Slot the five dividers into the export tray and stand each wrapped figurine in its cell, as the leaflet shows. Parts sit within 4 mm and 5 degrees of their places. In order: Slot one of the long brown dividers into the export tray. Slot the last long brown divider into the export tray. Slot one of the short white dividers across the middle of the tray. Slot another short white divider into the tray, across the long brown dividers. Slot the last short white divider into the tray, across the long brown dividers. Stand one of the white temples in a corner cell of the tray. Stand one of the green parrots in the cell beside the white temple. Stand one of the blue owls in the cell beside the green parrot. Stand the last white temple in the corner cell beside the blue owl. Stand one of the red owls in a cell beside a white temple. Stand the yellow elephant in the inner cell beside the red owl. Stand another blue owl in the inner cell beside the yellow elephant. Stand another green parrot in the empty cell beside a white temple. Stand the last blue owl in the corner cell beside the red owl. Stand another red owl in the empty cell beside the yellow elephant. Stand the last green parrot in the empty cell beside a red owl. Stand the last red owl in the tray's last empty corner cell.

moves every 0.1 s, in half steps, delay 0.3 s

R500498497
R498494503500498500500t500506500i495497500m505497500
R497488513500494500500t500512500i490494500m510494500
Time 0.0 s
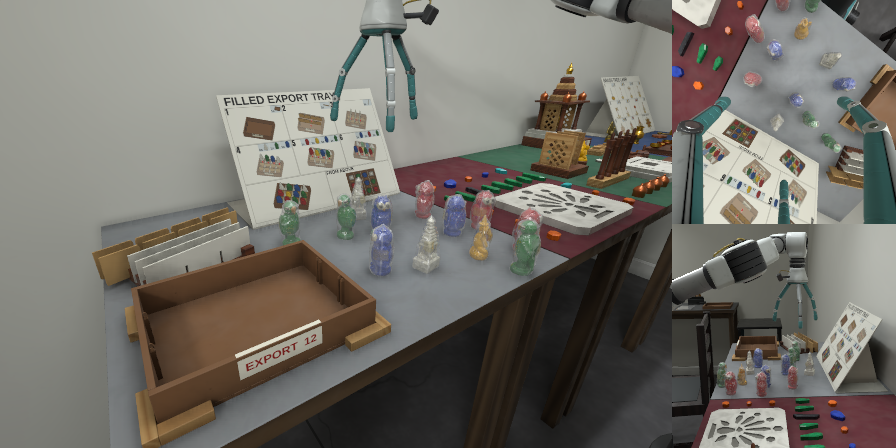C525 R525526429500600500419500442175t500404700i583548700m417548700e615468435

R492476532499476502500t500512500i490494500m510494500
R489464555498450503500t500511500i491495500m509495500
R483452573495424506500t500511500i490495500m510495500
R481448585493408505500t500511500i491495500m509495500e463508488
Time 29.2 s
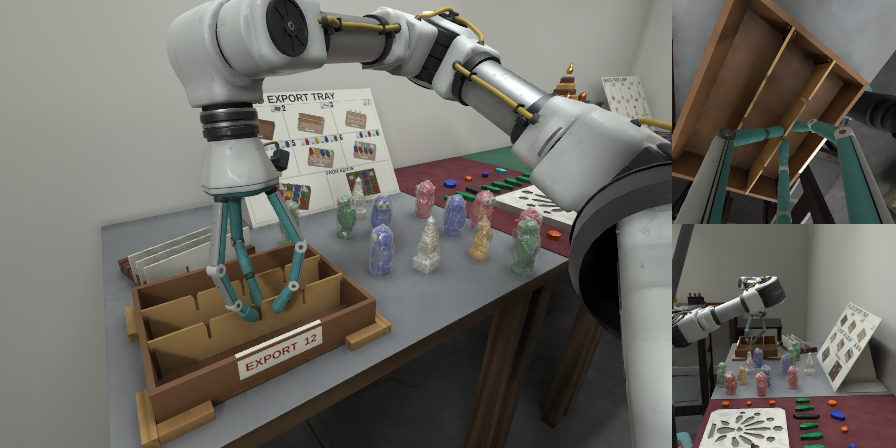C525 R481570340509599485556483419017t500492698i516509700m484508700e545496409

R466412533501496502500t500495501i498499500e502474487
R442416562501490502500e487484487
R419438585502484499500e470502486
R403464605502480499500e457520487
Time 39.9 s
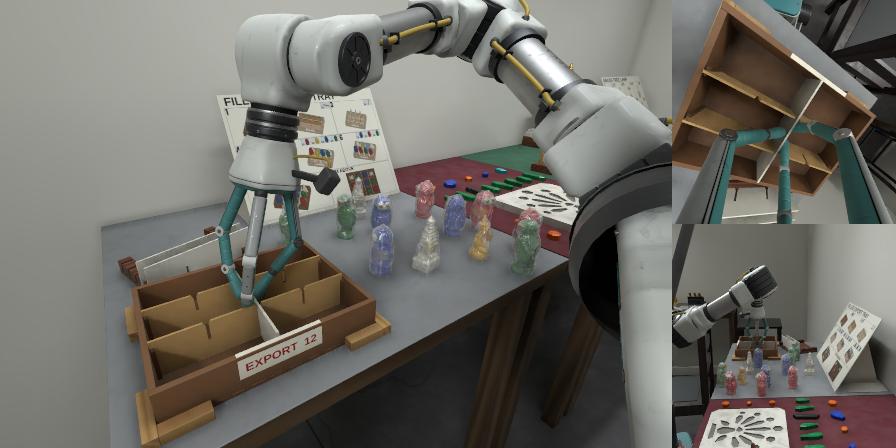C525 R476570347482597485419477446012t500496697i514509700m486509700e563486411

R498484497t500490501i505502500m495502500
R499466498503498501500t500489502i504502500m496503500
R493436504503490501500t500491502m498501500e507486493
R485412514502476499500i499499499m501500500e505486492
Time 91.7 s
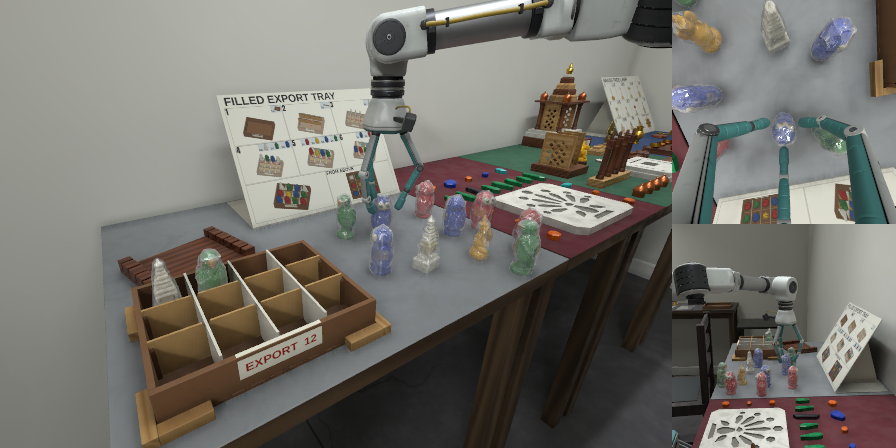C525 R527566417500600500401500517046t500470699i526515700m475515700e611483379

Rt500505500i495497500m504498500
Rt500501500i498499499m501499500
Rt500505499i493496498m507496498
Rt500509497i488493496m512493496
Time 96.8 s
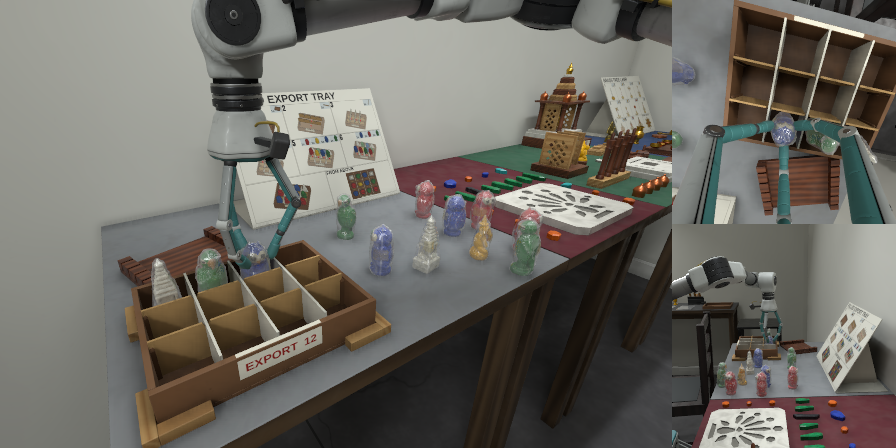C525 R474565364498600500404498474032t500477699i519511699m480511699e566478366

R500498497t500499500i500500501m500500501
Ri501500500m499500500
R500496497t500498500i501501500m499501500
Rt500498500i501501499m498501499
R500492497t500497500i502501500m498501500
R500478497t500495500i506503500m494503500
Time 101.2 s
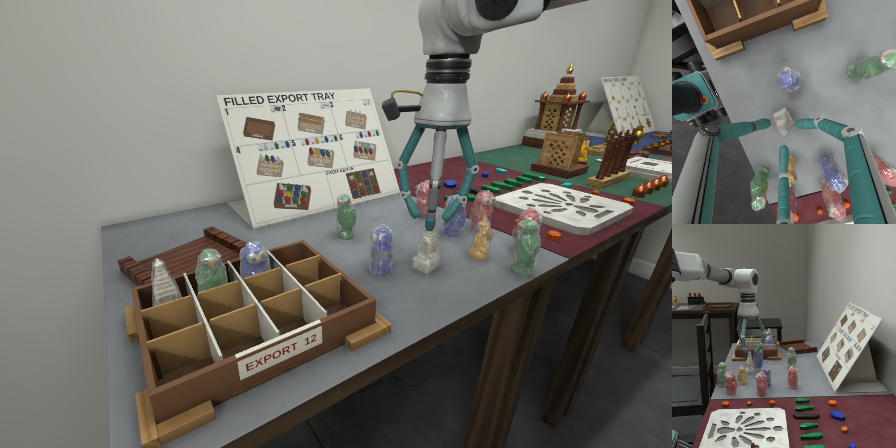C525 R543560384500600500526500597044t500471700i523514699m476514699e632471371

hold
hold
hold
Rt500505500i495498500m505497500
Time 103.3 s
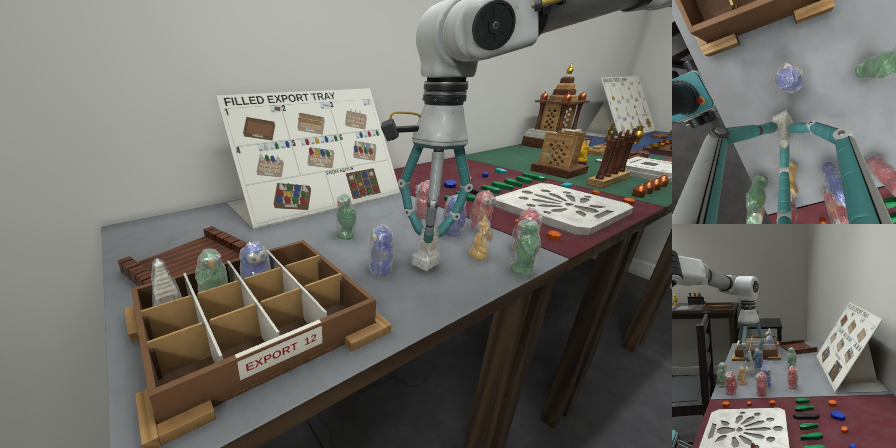C525 R543565384500600500525500597022t500482699i513508699m484510700e632472372

R459410487501384498500t500509498m512492496e464484499
R443428484501376498500t500510497i489494496m514491495e448492507
R427450482501374498500t500512496i488493495m515491494e433500512
R416468480498374499500i487492495e423506515
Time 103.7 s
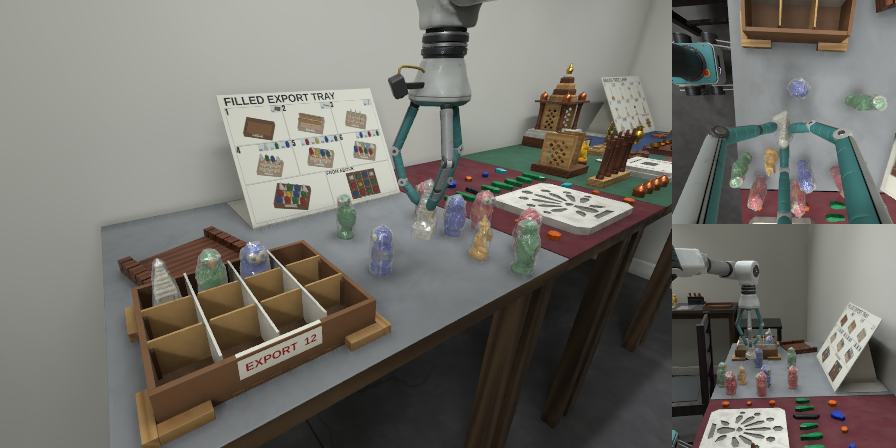C525 R539547383500600500474500597022t500482700i513508699m484510700e630468370

R411484476498372499500m515490494e416516517
R408494476500372500500e415520516
R408496476500372500500e415522513
R407496478500372500500e411526510
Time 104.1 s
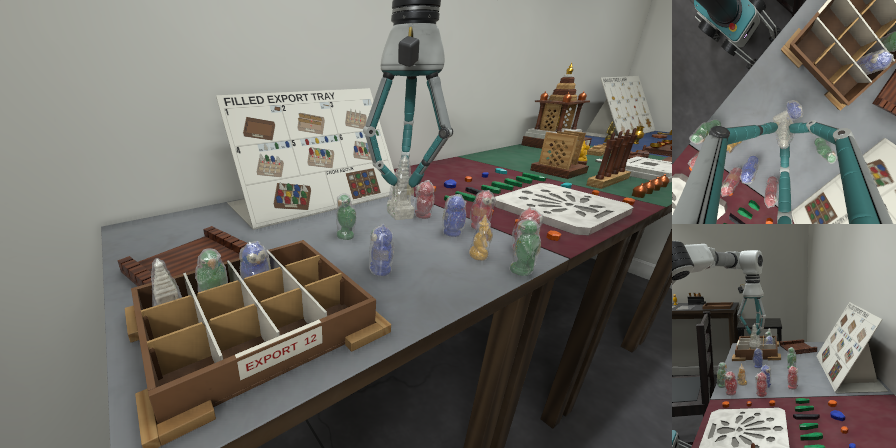C525 R526541380500600500416500555021t500483699i512508699m485511699e617468372

R407496478500372500500e410526506
R407500478500374500500e411532505
R405502477499374502500e408530499
R404506475500376503500e406536498
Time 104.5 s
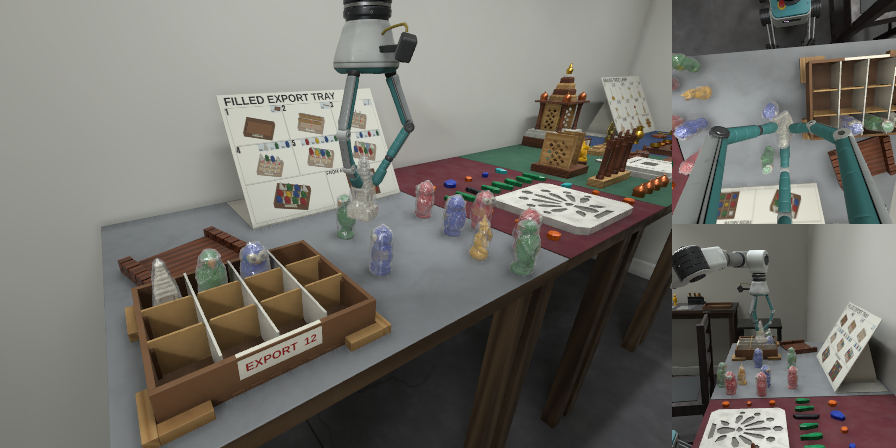C525 R512540377500600500400500493021t500483699i512508699m485511699e606470374

R408520476502392501500e410538496
R420538481502418501500e424540495
R443546484502448501500
R468542492
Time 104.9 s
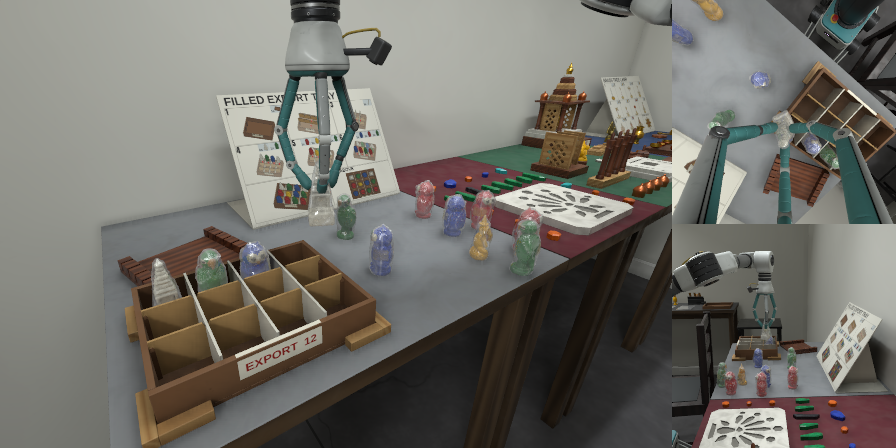C525 R496541374500600500430500429021t500483699i512508699m485511699e590474374

R487530494t500508498i491495497m511492496
R497516497
hold
hold
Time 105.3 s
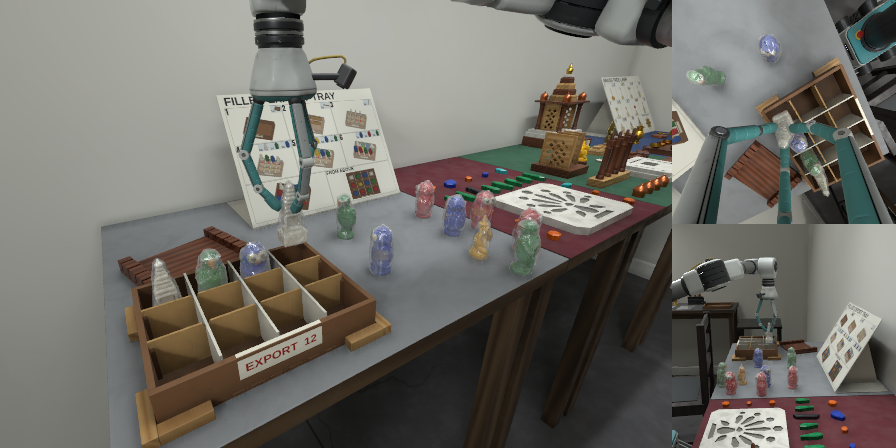C525 R487549372500600500454500411021t500483699i512508699m485511699e579480373

R500498497500500500500
hold
hold
R501510496500498500500
R501526496501494498500
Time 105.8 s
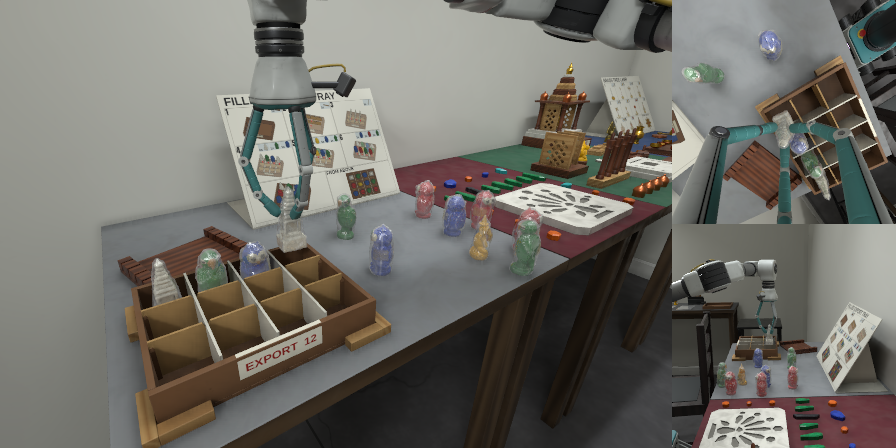C525 R487550372500600500454500411022t500482699i513508699m484510700e579481373

R501548496503490500500
R500562497503488500500e500530510
R500562497502490501500
R500552497
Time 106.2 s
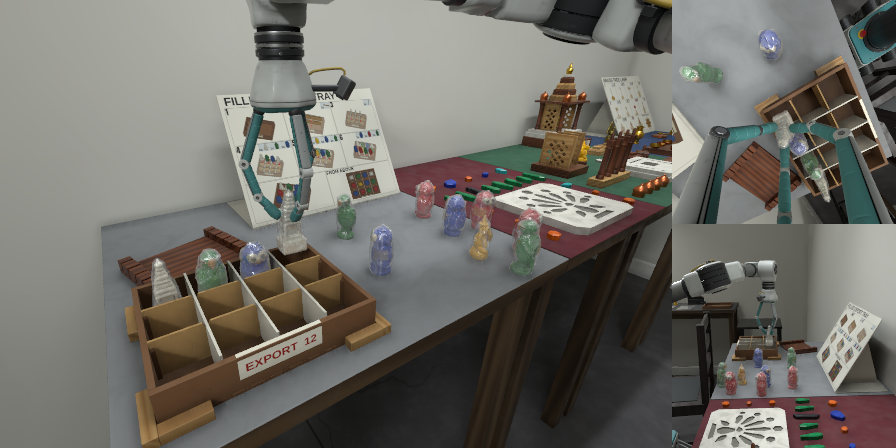C525 R487552372500600500455500411022t500482699i513508699m484510700e579482374

R500538497
R500526497
R500512497
hold
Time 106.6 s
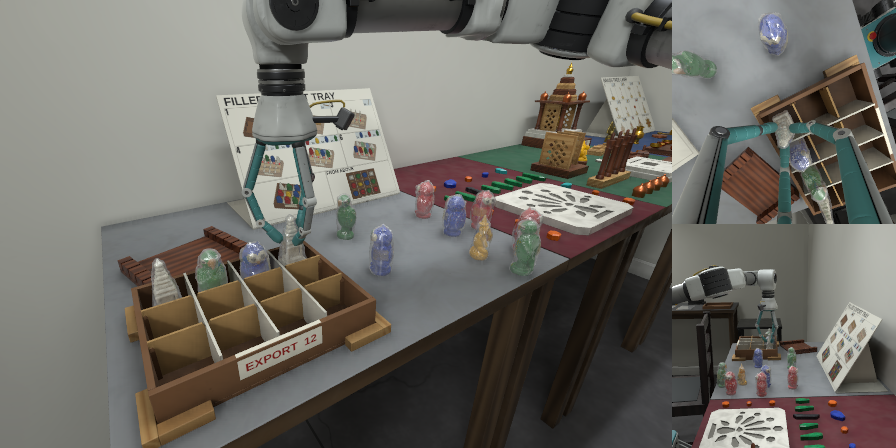C525 R487563372500600501460501408022t500482699i513508699m484510700e579488375

hold
hold
R500500497
Rt500504499i496498499m506496499
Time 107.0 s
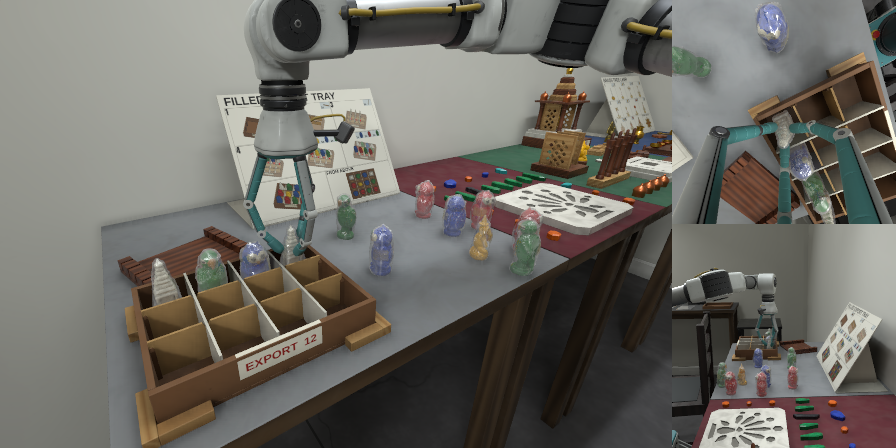C525 R487565372499600501460501408023t500482699i513509699m484511700e579489376

Rt500499500i500500501m500500501
R500498497i501500500m499500500
Rt500499500i501501500m499501500
R500496497t500498500i502501499m498501499
R500494497t500497500i502501500
R500484497t500494500i507504500m495502500
R500470497m496501500
R501442498i505502500
R503408500e503458487
R524392512e522448489
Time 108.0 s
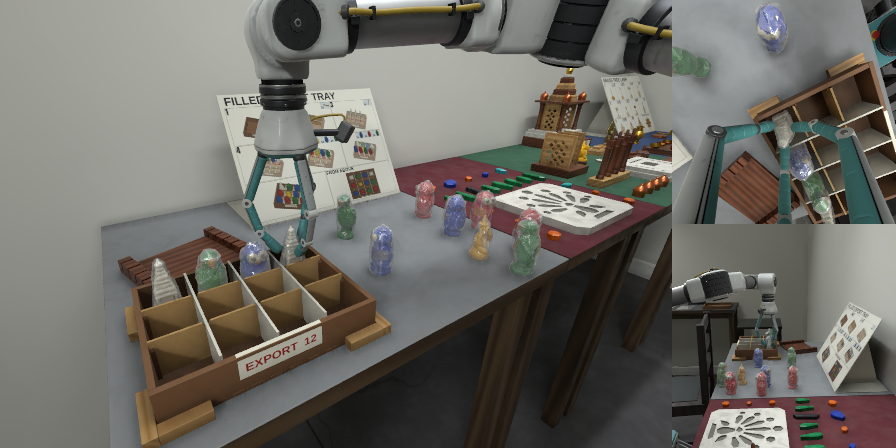C525 R487565372500600501460501408035t500476700i519512699m479513700e579488376

R558398527500502500500
R594426549498506499500
R620458565498512499500
R632480572498514499500e622508522
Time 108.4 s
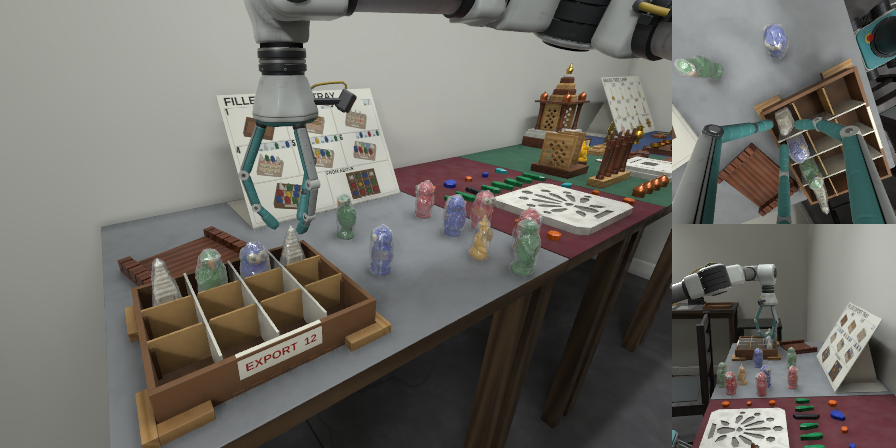C525 R489551373499600501460501408039t500474700i522513699m478513700e583480374

R638492572501516498500e627512519
R639496573501518498500e625512512
R639498573500518497500e619518507
R638498574498518499500e618524501
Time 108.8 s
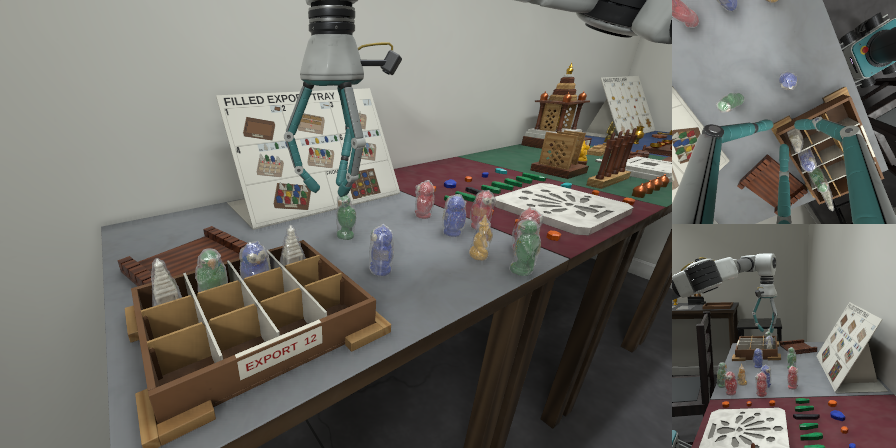C525 R506544383499600501456500410039t500474700i522513699m478513700e598480377

R638498572498518499500e615528496
R638498574500518500500e613526489
R639496573501518498500
R639496573501518498500
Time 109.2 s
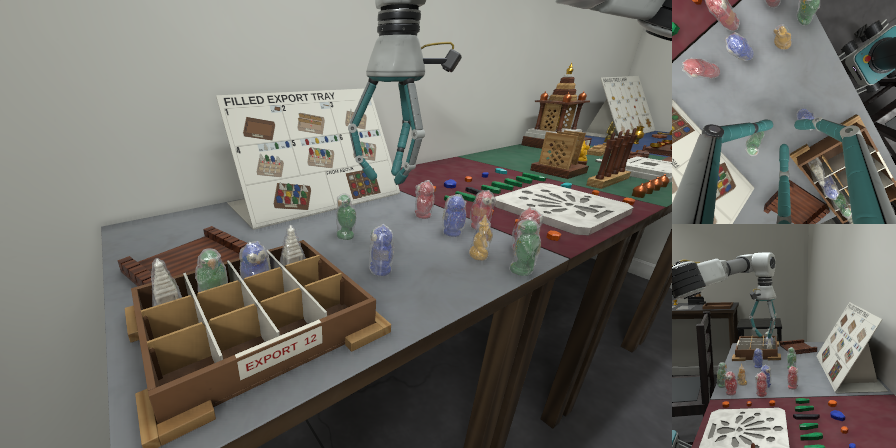C525 R532543397499600500446500416039t500474700i522513699m478513700e624483378

R638496574500520497500
R635504572500518497500
R630512568500516497500e573530477
R612528558
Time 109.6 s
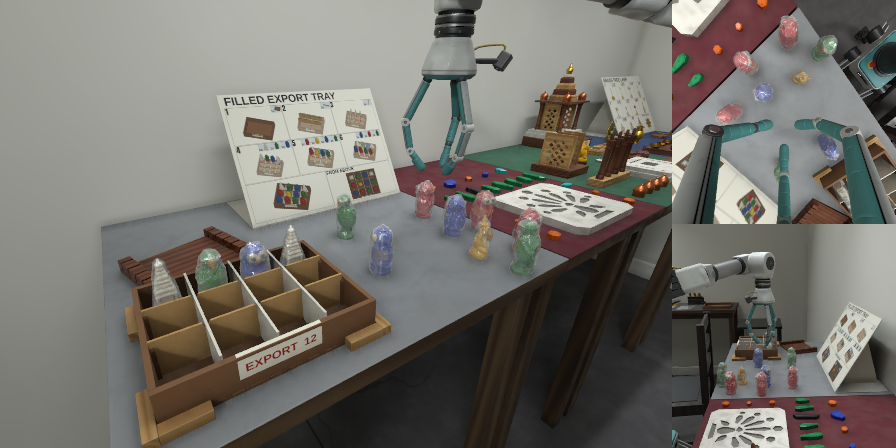C525 R552543408499600501438500421039t500474700i522513699m478513700e638487376

R584546543501506498500
R551552526
R524548512
R509532502
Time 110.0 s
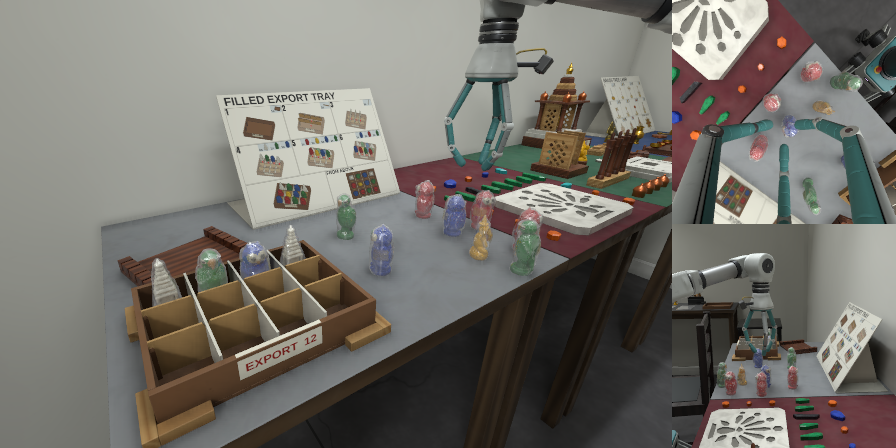C525 R576546421500600500431500428039t500474700i522513699m478513700e653494372

R500516497
hold
hold
hold
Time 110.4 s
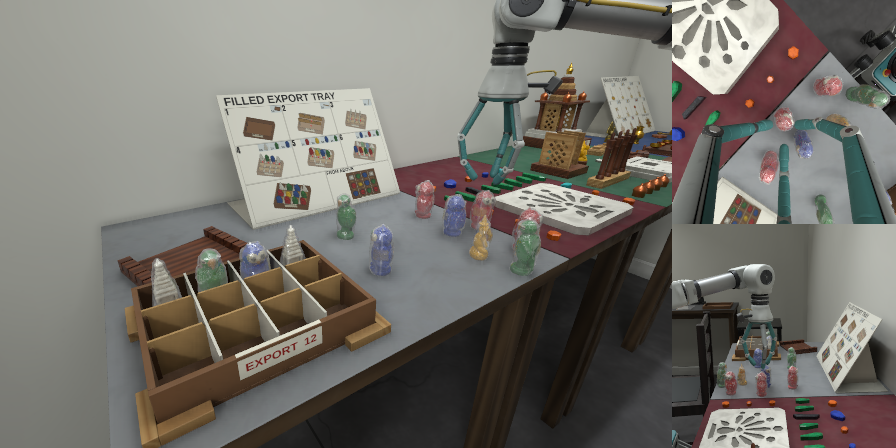C525 R581554424500600500430500428039t500474700i522513699m478513700e655497372

R500498497
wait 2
R501510496500506500500t500495500i505503500m495502500
R501524496500510500500t500494500i506504500m494503500
R503542497500514500500t500495500i505503500
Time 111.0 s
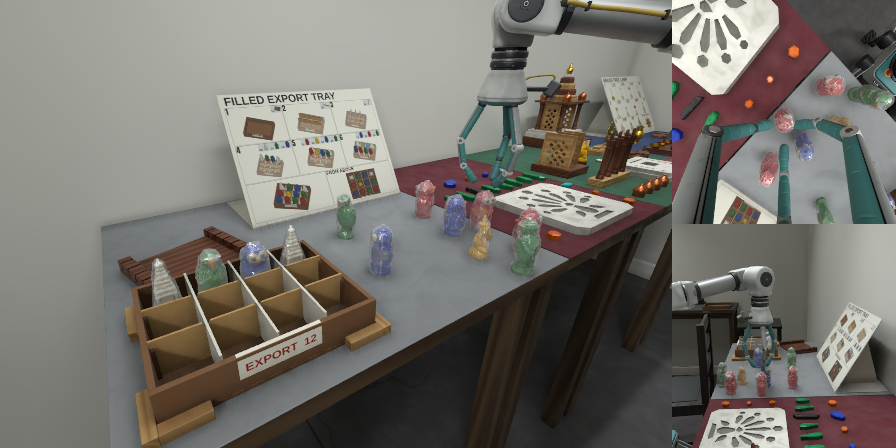C525 R581555424500600500430501428039t500474700i522513699m478513700e655497372

R503550497499514502500
R503546497
R500534497
R500518497
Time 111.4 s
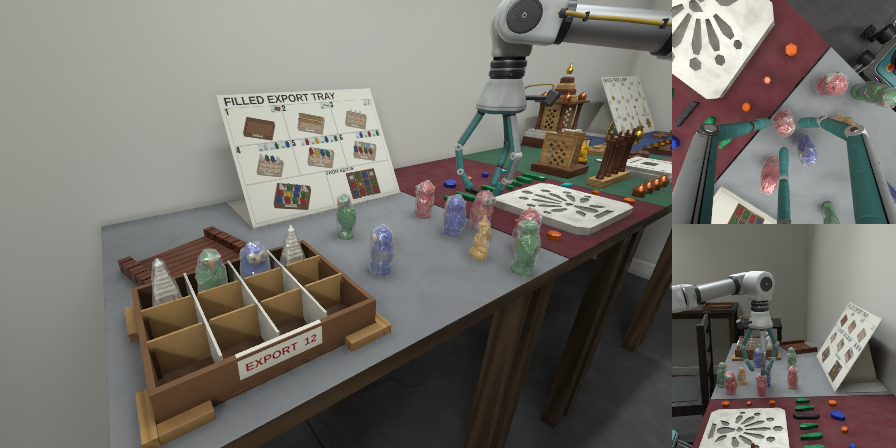C525 R581561424500600500426500433052t500468700i528516699m472516700e656499372

hold
hold
hold
hold
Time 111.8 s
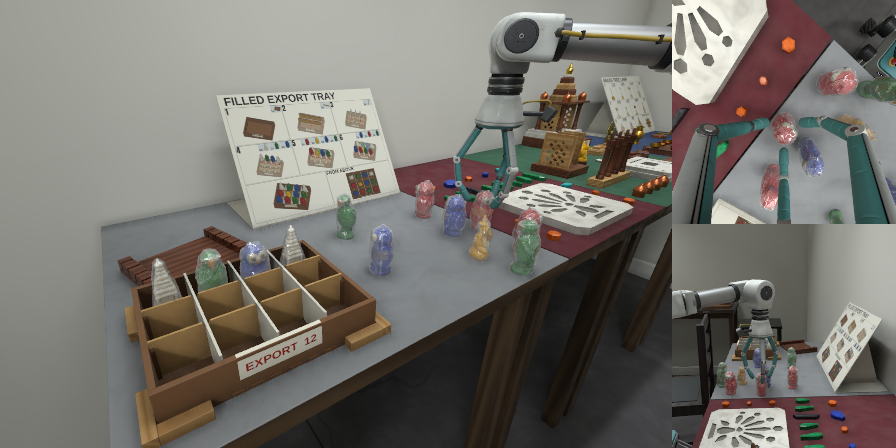C525 R581566424500600500424500435052t500468700i528516699m472516700e657501372

Rt500505500i496497500m505497500
hold
Rt500505500i496497500m505497500
Rt500505500i496498500m505498500
Rt500505500i496498500m505498500
Rt500505500i496498500m505497500
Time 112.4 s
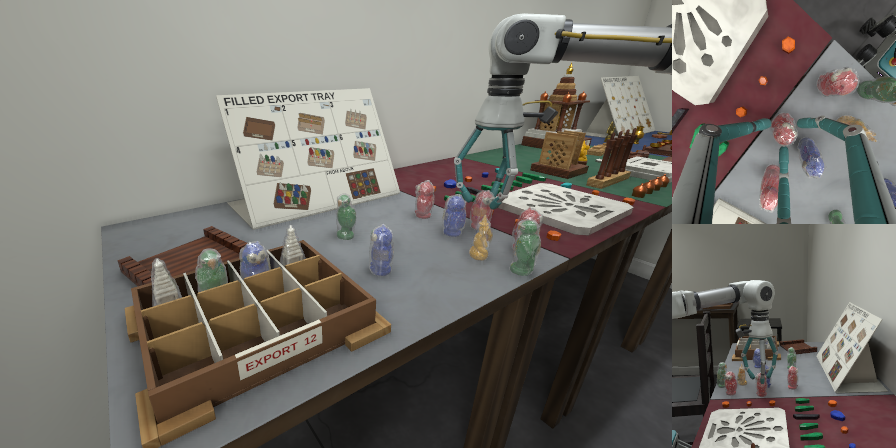C525 R581566424500600500424500435044t500472700i525514699m476514700e657501371

Rt500501500i499500500m501499500
Rt500505498i494497498m507496497
Rt500509497i488493496m512493496
Rt500511497i485491495m515491495
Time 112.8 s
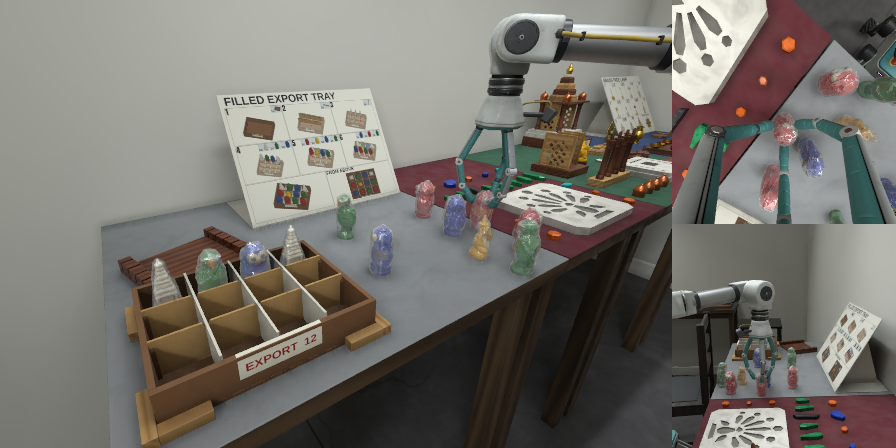C525 R581566424500600500424500435036t500477700i522512700m479512700e657501371

R498488496e497490500
R498470496t500510497
R495438493m514493495
R489400488
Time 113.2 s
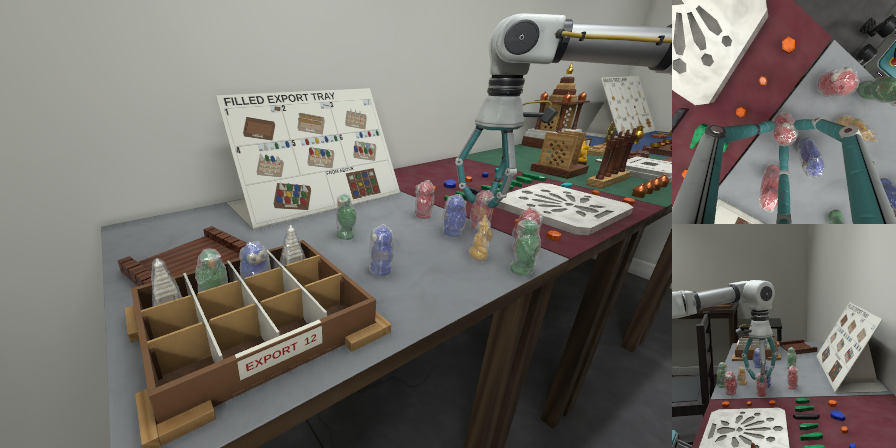C525 R581566424500600500424500435033t500478699i521512699m480511699e657501371

R471378476501498498500
R445374457
R415398436500496500500e445448514
R390436420500494500500e439452515
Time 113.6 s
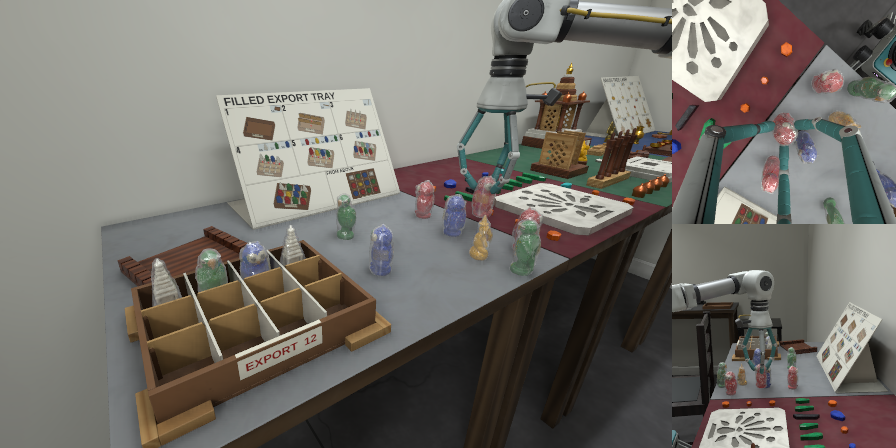C525 R580553423500600500425500434033t500478699i521512699m480512699e655496372

R376470409500494500500e432460517
R370488404500494500500e422466519
R368494399500492500500e417474520
R368496399499492502500e411474517
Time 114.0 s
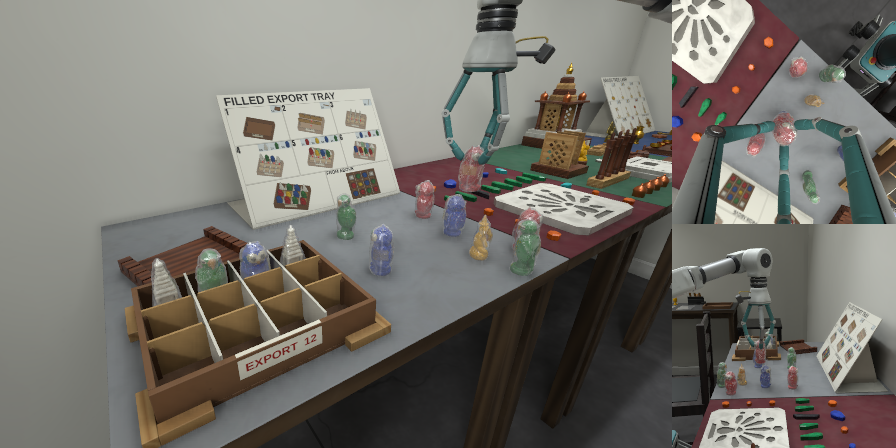C525 R566540413500600500426500433033t500478699i521512699m480512699e648489373

R368498399499492502500e403472514
R367498401499494502500e396474510
R367498401499494502500e388470504
R367498401499494502500
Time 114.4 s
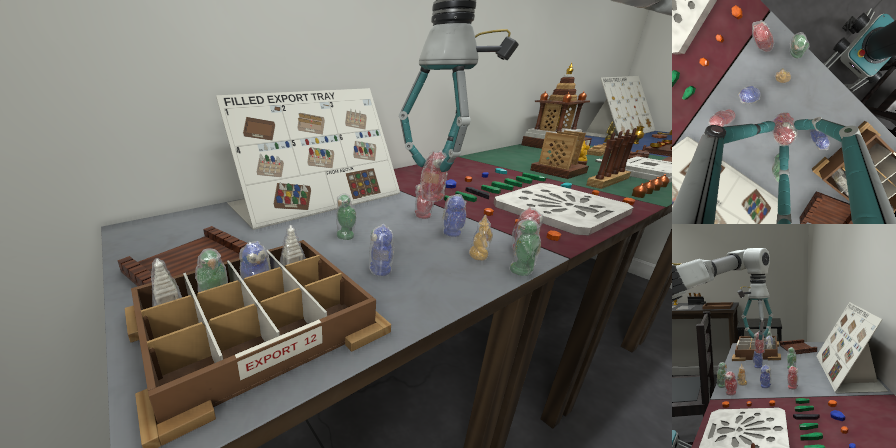C525 R541540395500600500429500429033t500479699i521512699m480512699e630482377

R367496401500492500500
R368496399499492502500e375482488
R368498399499492502500e372482480
R368498399499494502500e371484472
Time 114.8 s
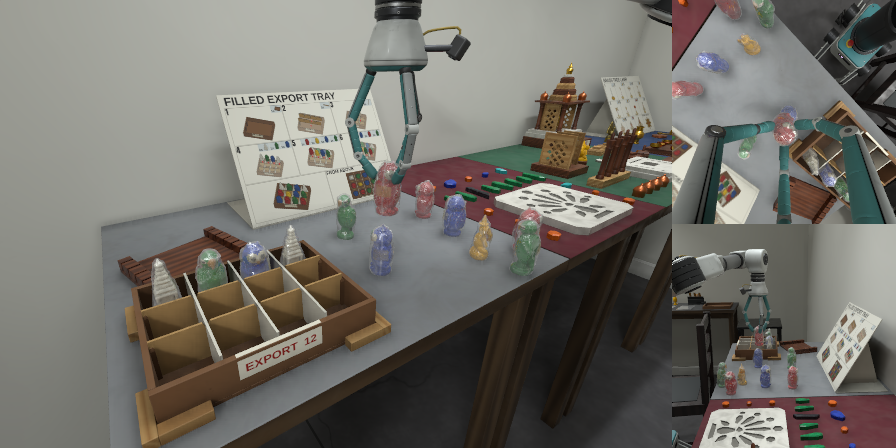C525 R522540381500600500432500427033t500479699i521512699m480512699e615478377

R368498399500494503500e367492466
R367498401502494501500i485492495m515493495e369498458
R367498401502492501500e365498447
R367498401e366500437
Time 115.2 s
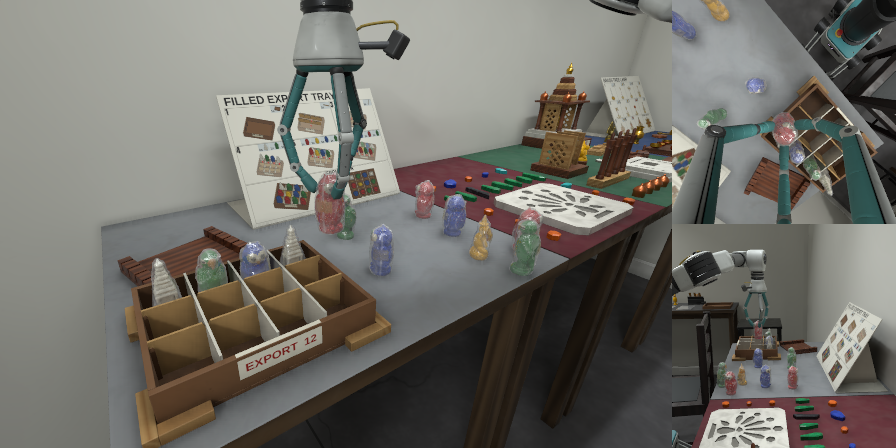C525 R497540363501600500435500424033t500479699i521512699m480512699e587473372

R369500401499494502500e374506430
R372506403e376514424
R388520416499496502500e393520428
R411536432e415528446
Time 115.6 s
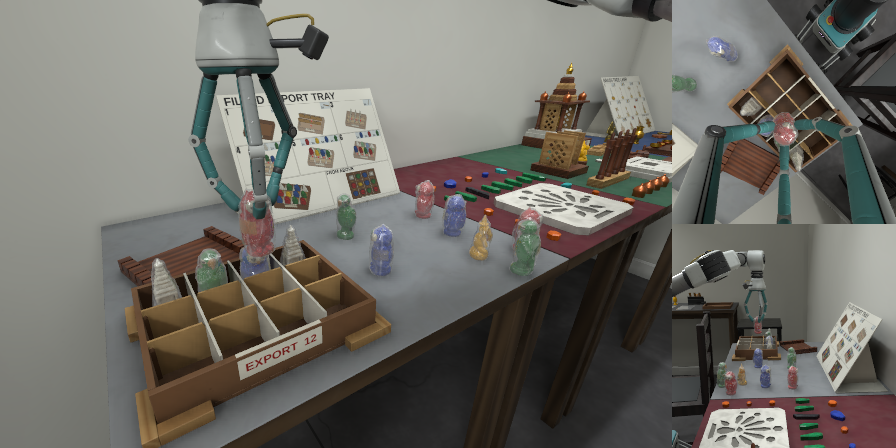C525 R477540349501600500438501422033t500479699i521512699m481512699e570473365

R443544453
R469544475
R488532490
R498518496
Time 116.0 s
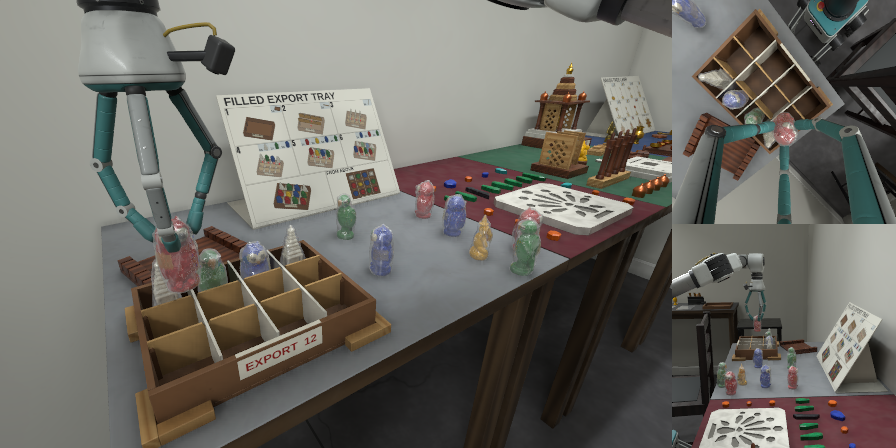C525 R459544336501600499439500421033t500479699i521512699m481512699e551475353

hold
R501502498502500501500
R501498498
hold
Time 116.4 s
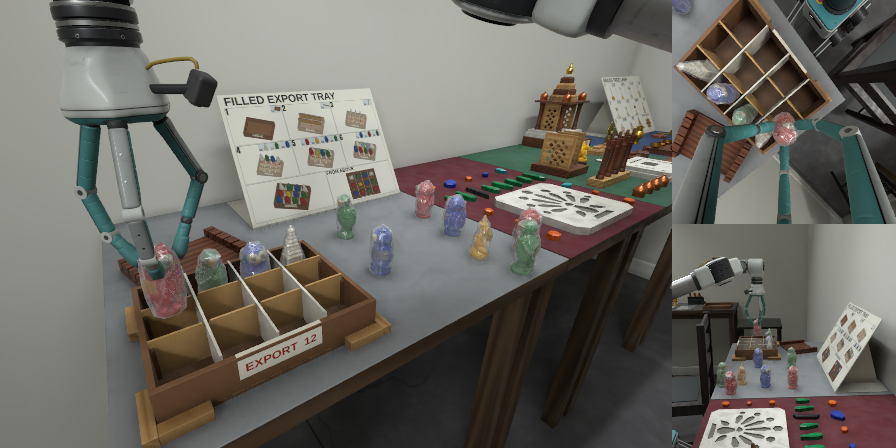C525 R456549334500600499439500420033t500479699i521512699m481512699e547479351

hold
R500510497
R500526497t500509498i484493495m514493496
R501548498500502500500
R501562498499504502500e495528512
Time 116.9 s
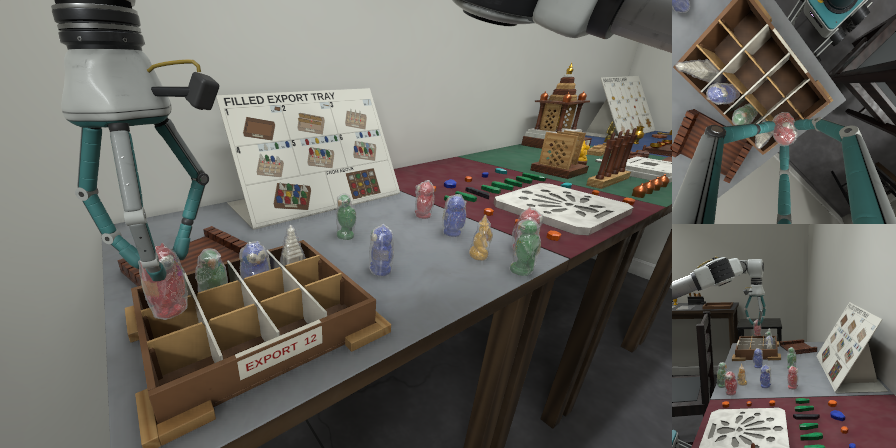C525 R456550334500600500439500420033t500479699i521512699m481512699e547479352

R501562498
R500552497
R500536497
R500524497
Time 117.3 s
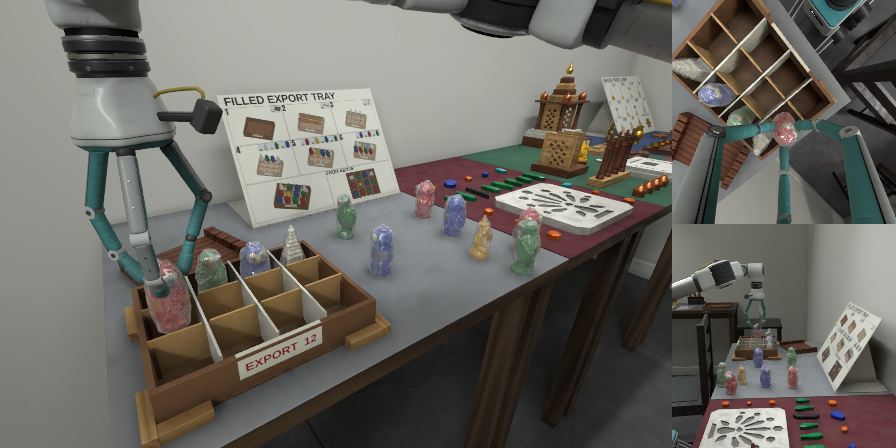C525 R457558334500600499438499421033t500479699i521513699m480512699e547483354

hold
Ri485491495m516493495
R500500497
hold
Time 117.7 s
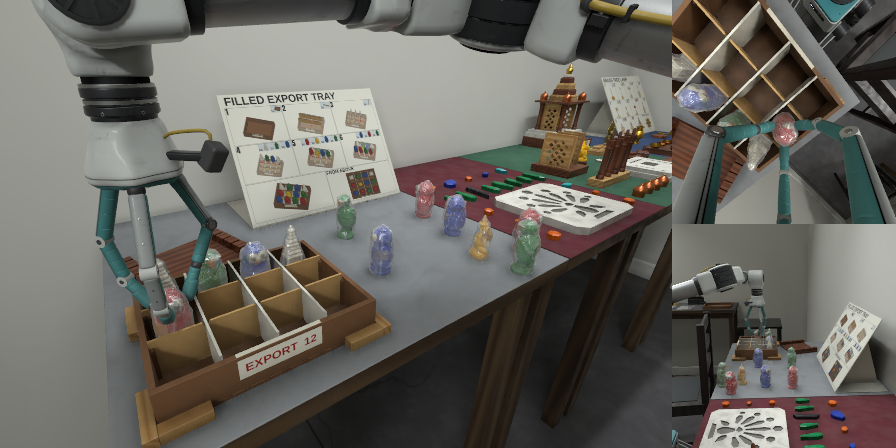C525 R456564334499600499438499422033t500479699i521513699m480512700e547485355

hold
Rt500504499i492496498m508497498
Rt500501500i499500500m500500501
R500498497t500499500i501500500m499500500
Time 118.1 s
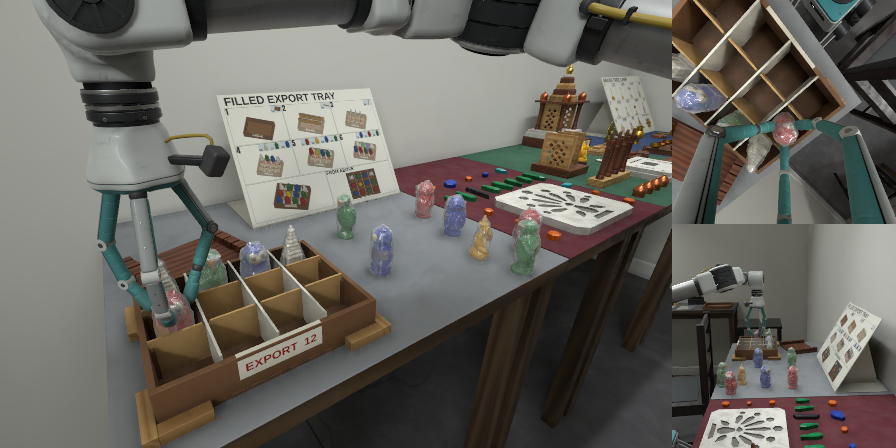C525 R456565334499600499438499422035t500478699i522513700m480513700e547485355

Rt500498500i501501500m499501500
R500496497t500498500i501501500m498501500
R500492497t500497500i502501500m498501500
R500478497t500493500i505503500m495503500
R501458498i504502500
R506424499i502501500e508466491
R516398505e518454494
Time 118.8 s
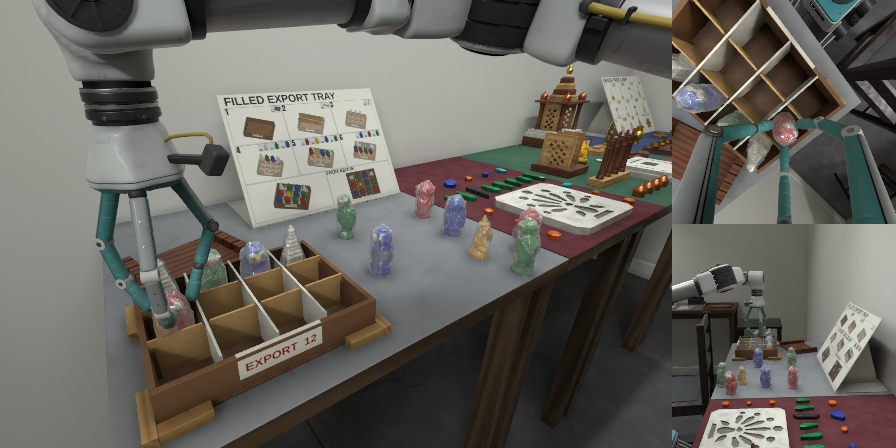C525 R456564334499600499438499422041t500474699i524514700m477514700e547485355

R551398523m499500500e547448518
R588420541e583456544
R620452562e610468567
R638474569
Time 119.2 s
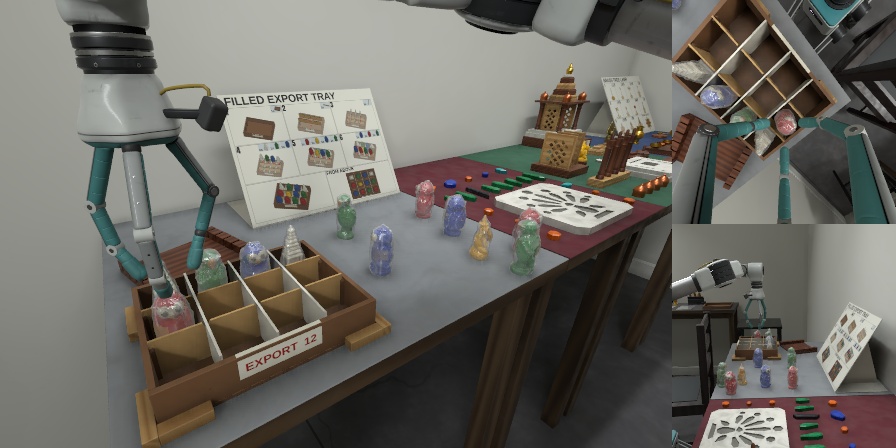C525 R458552335499600499438499422050t500469699i527516700m474516700e548480354

R645490572
R645498572e640504566
R644500574e639506554
R645498572e642508544
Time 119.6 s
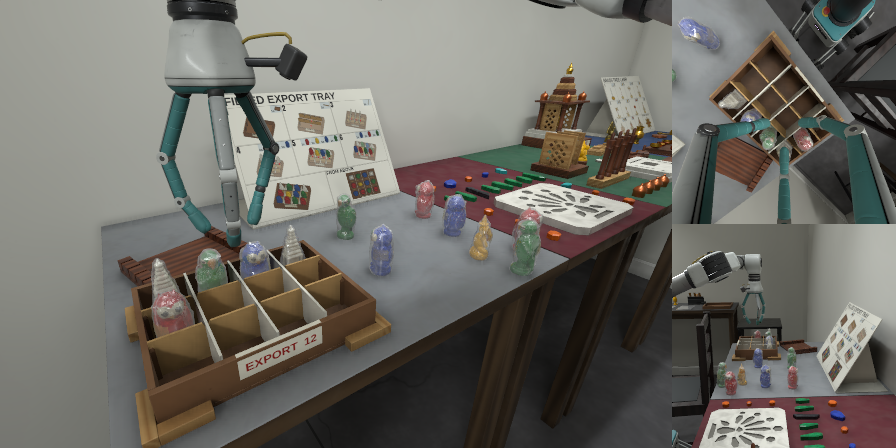C525 R480544347498600499438498422050t500469699i527516700m473516700e572474367

R646496571503502497500e641514536
R646498571e643518527
R643498571
R642498573
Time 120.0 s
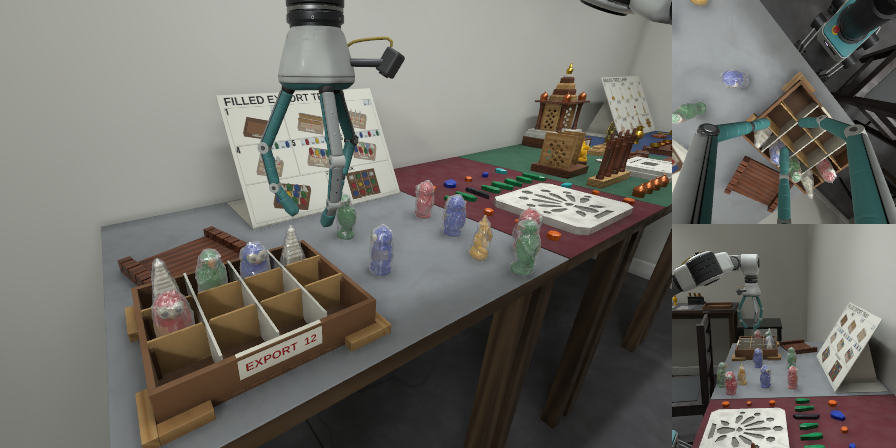C525 R505544360498600500438499422050t500469699i527516700m473516700e596474375

R643498571e642536503
R645498572e643538493
R645498572e636540485
R643498571500502497500e629544479
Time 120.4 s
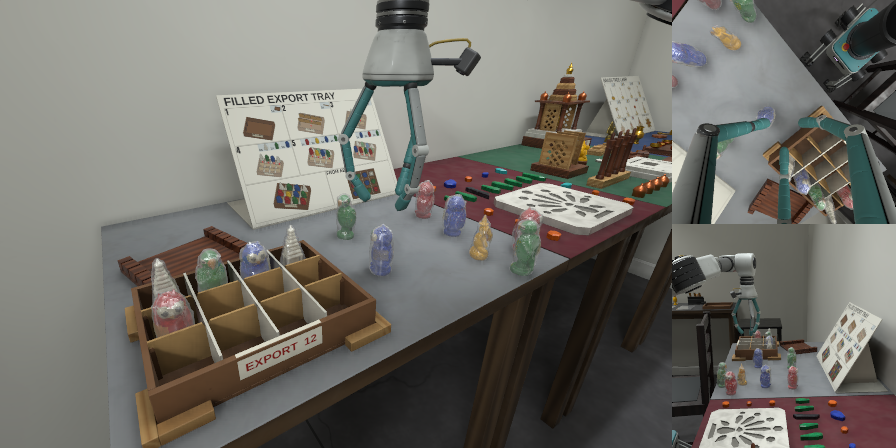C525 R526544371499600500437499422050t500469699i527516700m473516700e615478377

R641502571e618550475
R632508567e608552472
R609526553e588550474
R582542539e567542478
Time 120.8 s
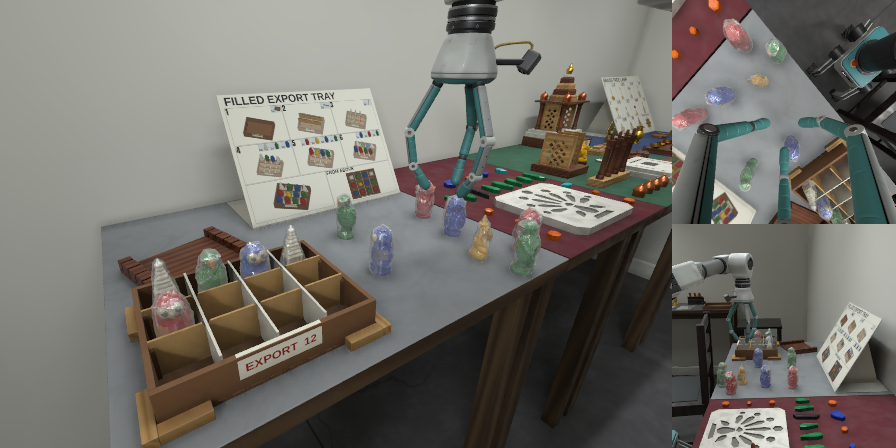C525 R553544385499600500437499423050t500469699i527516700m473516700e644486374

R548546521e541536487
R521538509e519524495
R506524499
hold
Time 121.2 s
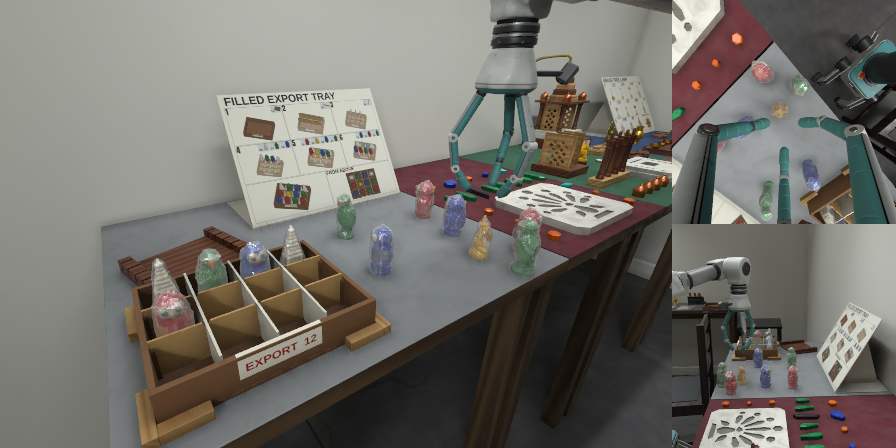C525 R569550393499600500437499423050t500469699i527516700m473516700e656493370

R500502497
hold
hold
R500516497500506500500t500504501i495497500m505497500
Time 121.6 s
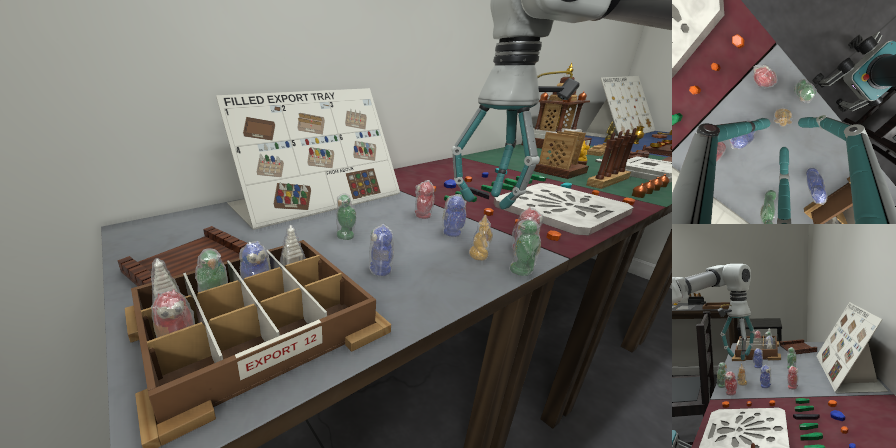C525 R570553393500600500437500423050t500469699i527516700m473516700e657495370

R500534497500512500500
R501556498500518500500t500501500i499499500m502499500
R501568498500520500500t500506498i493496498m507495498
R501562496t500501500i499500500m500499500
R501548496502508501500
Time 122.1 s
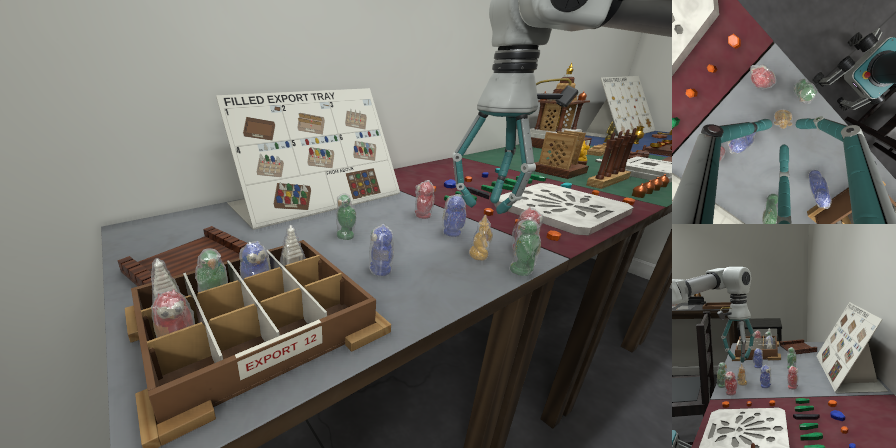C525 R570557393500600500434500425041t500473700i523513700m477514700e657496370

hold
R500510497i501500500m499501500
hold
hold
